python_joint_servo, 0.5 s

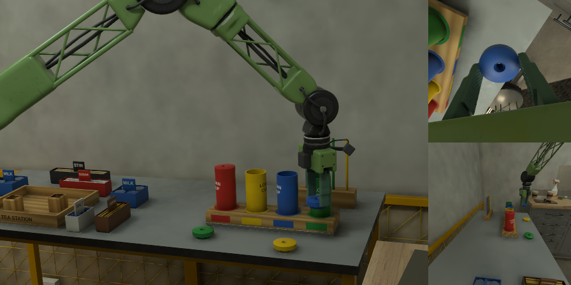R joints 13 53 83 0 44 -11, 968 -208 128, 0 0 -100, -3 -100 0, 56. Torso joints 727. Base. Camera 192 -1574 675, 34 91 -24, 93 -36 -5
arm.servo_j([0.225, 0.921, 1.451, -0.002, 0.767, -0.189])
arm.gripper.move(0.056)
torso.move(0.727)
base.move(0.000, 0.000, 0.000)

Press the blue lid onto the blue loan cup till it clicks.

arm.servo_j([0.106, 0.850, 1.464, -0.001, 0.828, -0.072])
arm.gripper.move(0.046)
